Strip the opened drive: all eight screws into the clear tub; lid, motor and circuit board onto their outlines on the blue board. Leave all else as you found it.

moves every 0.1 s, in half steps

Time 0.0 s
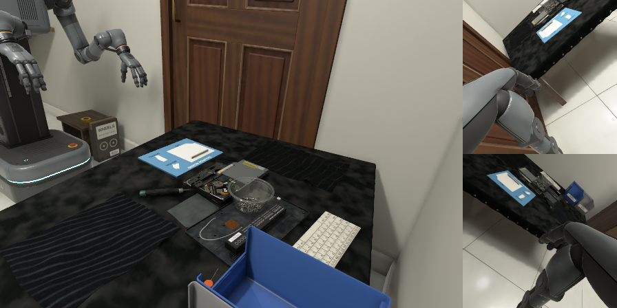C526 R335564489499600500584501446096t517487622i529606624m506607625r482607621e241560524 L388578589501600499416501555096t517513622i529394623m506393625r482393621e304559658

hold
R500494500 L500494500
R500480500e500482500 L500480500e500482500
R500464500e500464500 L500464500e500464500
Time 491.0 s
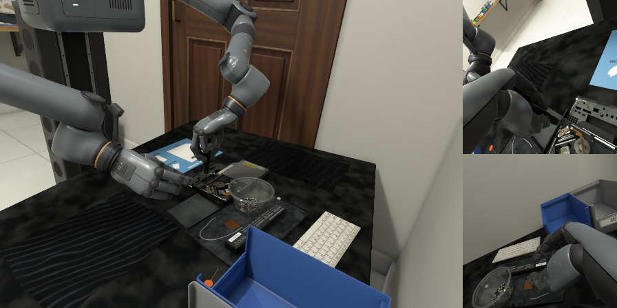C526 R484580375572550548556500417008t517529623i525564625m506544575r487540567e368505351 L493585416498600494596503527008t517466623i524443624m506441624r486457556e512501505

L506498500499614504500e489504388
L503498497500616503500
L503498497500616500500e475492388
L501498496499618501500e472480397
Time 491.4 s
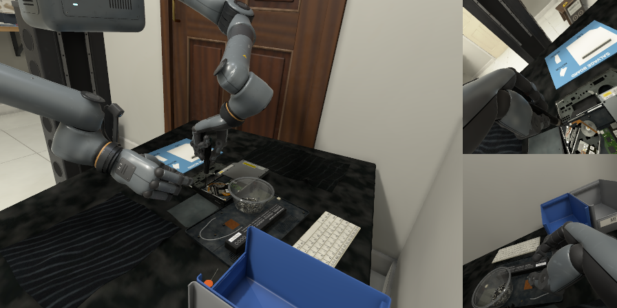C526 R484580375572550548556500417008t517529623i525564625m506544575r487540567e368505351 L495585416493600498582504443008t517466623i524443624m506441624r486457556e508501482

L503498494499616501500
L500500494499614499500e474484432
L499502496500594497500
L497504497500562497500
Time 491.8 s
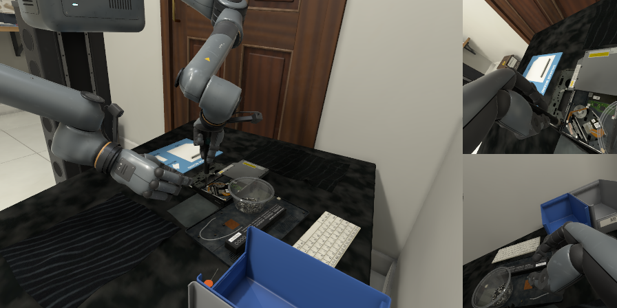C526 R483580375572550548556500417008t517529623i525564625m506544575r487540567e368505351 L495586416494600502522504403008t517466623i524443624m506441624r486457556e503497467

R501500501 L500506500499532499500
hold
R500500500 L500502497
hold
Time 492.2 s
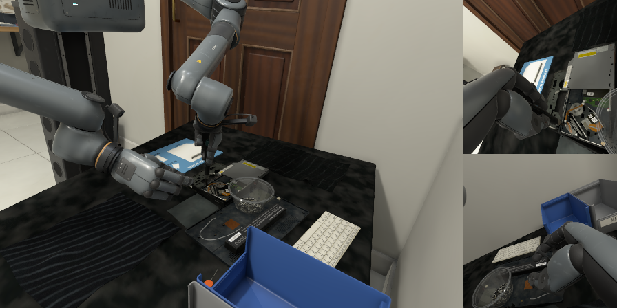C526 R484580375572550548556500417008t517529623i525564625m506544575r487540567e368505351 L495586415494600502513503401008t517466623i524443624m506441624r486457556e503497466

hold
hold
hold
hold
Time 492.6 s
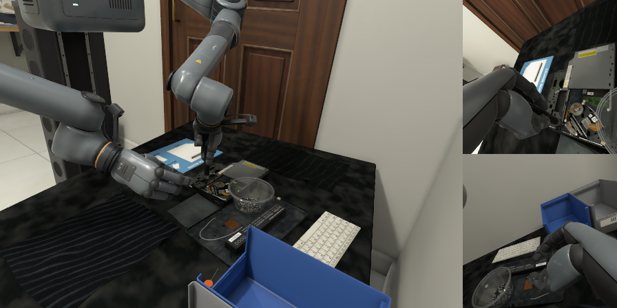C526 R484580375572550548556500417008t517529623i525564625m506544575r487540567e368505351 L495586415494600502514503401008t517466623i524443624m506441624r486457556e502497466

L501500501
hold
hold
hold
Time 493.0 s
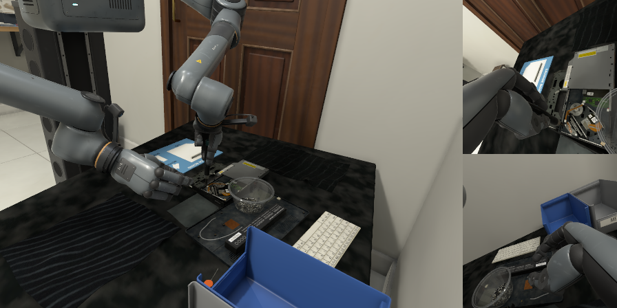C526 R484580375572550548556500417008t517529623i525564625m506544575r487540567e368505351 L495586415494600502514503401008t517466623i524443624m506441624r486457556e503497466

L500496503
L501494504
L501498501
L500502500
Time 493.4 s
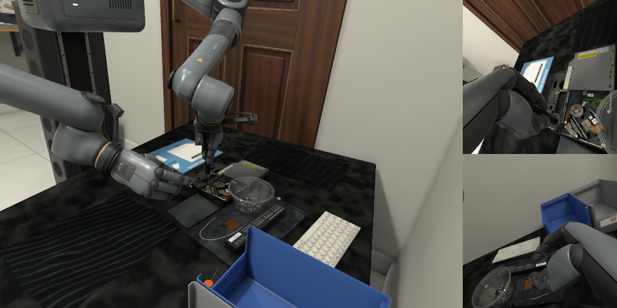C526 R484580375572550548556500417008t517529623i525564625m506544575r487540567e368505351 L495586416494600502514503401008t517466623i524443624m506441624r486457556e503497467

hold
L500502500
hold
hold
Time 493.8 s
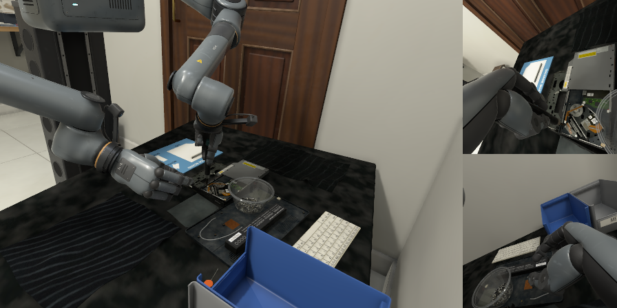C526 R484580375572550548556500417008t517529623i525564625m506544575r487540567e368505351 L495586416494600502514503401008t517466623i524443624m506441624r486457556e503497467

L499496499
L499494499
hold
L500502500
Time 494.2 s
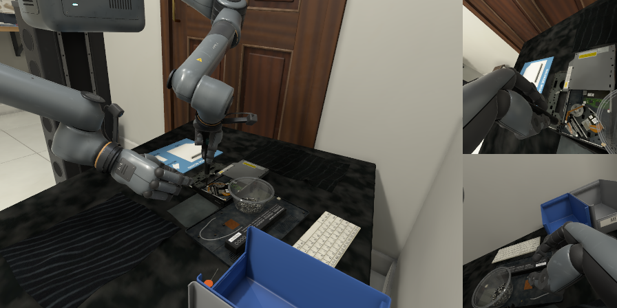C526 R484580375572550548556500417008t517529623i525564625m506544575r487540567e368505351 L495586416494600502514503401008t517466623i524443624m506441624r486457556e503497467

L500504500
hold
hold
L500502500500482500500
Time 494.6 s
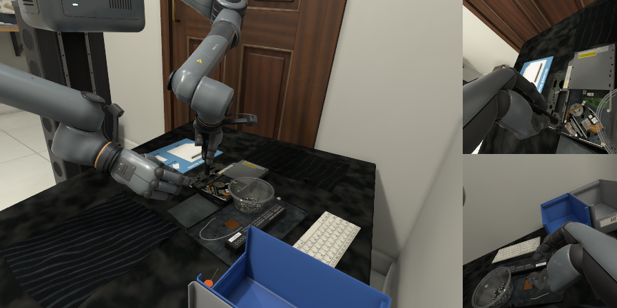C526 R484580375572550548556500417008t517529623i525564625m506544575r487540567e368505351 L495586415494600502515503401008t517466623i524443624m506441624r486457556e503497467

L500506503500458500500
L501504504500426500500e512508528
L500502506500400500500
L500502506500386500500
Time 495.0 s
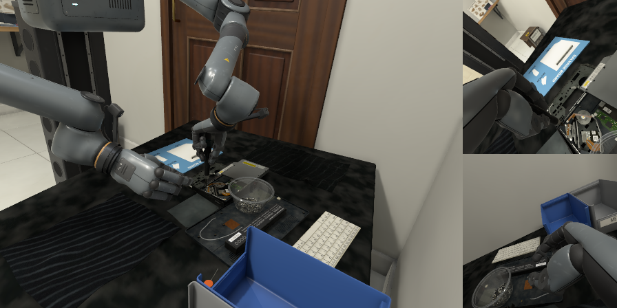C526 R484580375572550548556500417008t517529623i525564625m506544575r487540567e368505351 L495587416494600499561503421008t517466623i524443624m506441624r486457556e505499473

L499502504500384500500e532508587
L499500504500384500500
L496500504500386500500e525500606
L493500501500384500500
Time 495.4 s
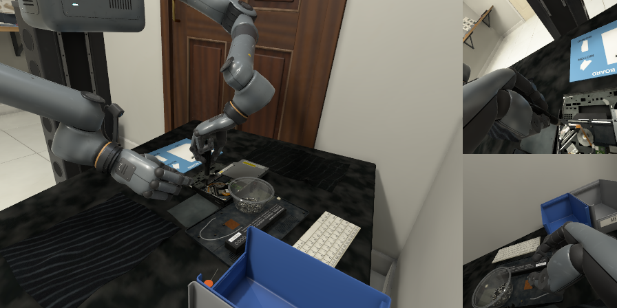C526 R484580375572550548556500417008t517529623i525564625m506544575r487540567e368505351 L494587416498600495600502506008t517466623i524443624m506441624r486457556e511500493

L493500499500386500500
L493500499499400499500e505486586
L491500497499412499500
L493500496499420499500
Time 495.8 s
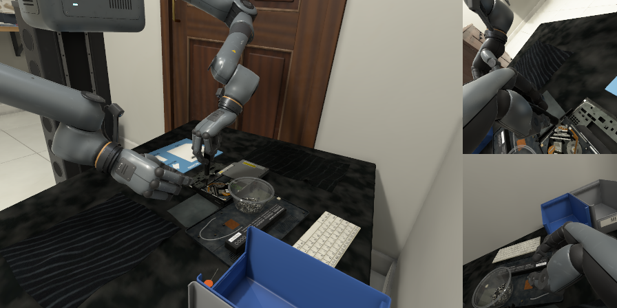C526 R484580375572550548556500417008t517529623i525564625m506544575r487540567e368505351 L493586416503600496570501571008t517466623i524443624m506441624r486457556e513498511

L499500499497424500500e484516557
L501500499497426500500
L504502501499424499500e440582564
L504502501499420499500
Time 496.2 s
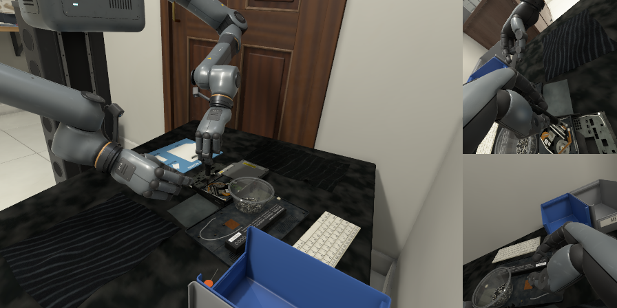C526 R484580375572550548556500417008t517529623i525564625m506544575r487540567e368505351 L493586415504600497521502598008t517466623i524443624m506441624r486457556e506507523

L503500500497406497500
L499500499499392496500
L496500499501384496500
L497502497501382496500
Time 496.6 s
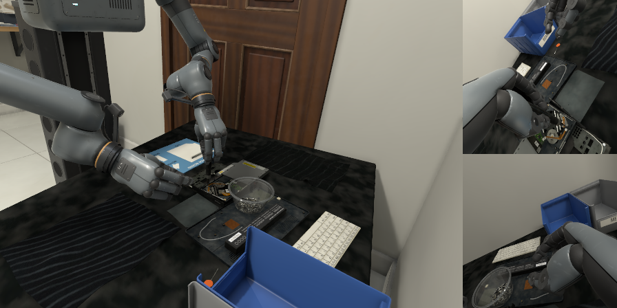C526 R484580375572550548556500417008t517529623i525564625m506544575r487540567e368505351 L494585415505600501444502583008t517466623i524443624m506441624r486457556e482531527

L499500496500384494500e396574426
L500498494500382494500
L499498496501384496500
L499498496500386497500e430518383
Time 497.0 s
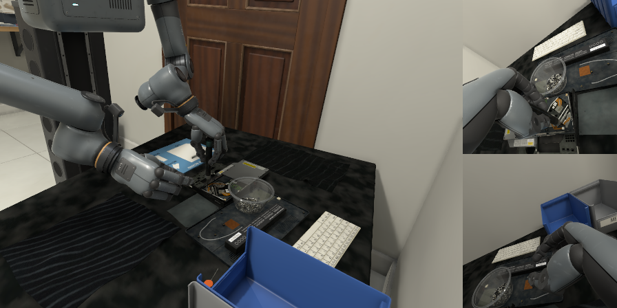C526 R484580375572550548556500417008t517529623i525564625m506544575r487540567e368505351 L494586414503600505401502511008t517466623i524443624m506441624r486457556e461543508

L499492496501406496500
L500486497503438497500
L500486500501506501500
L497492503501574504500e539500575
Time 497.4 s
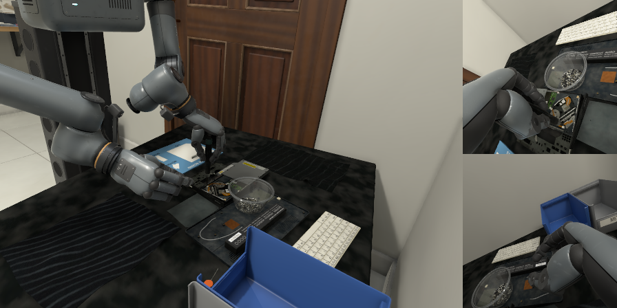C526 R484580375572550548556500417008t517529623i525564625m506544575r487540567e368505351 L494584414501600506401502490008t517466623i524443624m506441624r486457556e455544496

L496496504501610504500t504465483i498519491m500518490e563492610
L499498504500618506500
L500498503499618507500e583460604
L500498500497620506500
